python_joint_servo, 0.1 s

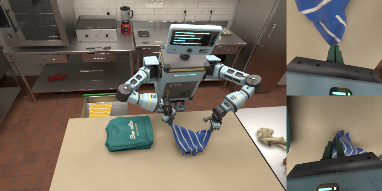R joints 108 45 -111 130 80 -59 53, 336 -123 946, 1 26 -97, -54 82 21, 13. L joints 117 37 -124 112 -91 62 -28, 418 181 925, 1 0 -100, -98 19 -1, 2. Torso joints 489. Base. Camera 1169 -465 2004, -74 11 -67, 12 99 3
right.servo_j([1.881, 0.789, -1.943, 2.270, 1.395, -1.028, 0.930])
right.gripper.move(0.013)
left.servo_j([2.044, 0.637, -2.164, 1.963, -1.589, 1.080, -0.487])
left.gripper.move(0.002)
torso.move(0.489)
base.move(0.000, 0.000, 0.000)

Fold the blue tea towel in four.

right.servo_j([1.950, 0.802, -1.927, 2.291, 1.475, -1.070, 0.841])
right.gripper.move(0.006)
left.servo_j([2.123, 0.693, -2.168, 2.012, -1.534, 1.121, -0.620])
left.gripper.move(0.000)
